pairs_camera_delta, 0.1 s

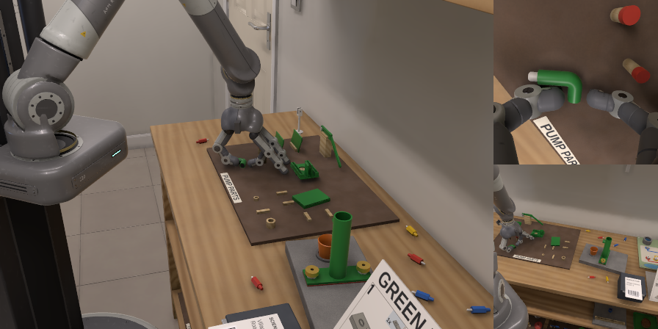R -9 1 1439, 3 90 44, 98 6 -18, 23, tips 0 -24 157, 30 116 164, 0 22 160, -30 118 163. Camera 675, 0 -89 -46

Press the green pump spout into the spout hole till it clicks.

position x=+0 y=-5 z=-3 rotation rx=+0.2 ry=-0.2 rz=+0.4 grip=+1 thumb thumb_x=+0 thumb_y=+0 thumb_z=+0 index index_x=+0 index_y=+8 index_z=-7 middle middle_x=+0 middle_y=+0 middle_z=+0 ring ring_x=+0 ring_y=+9 ring_z=-7
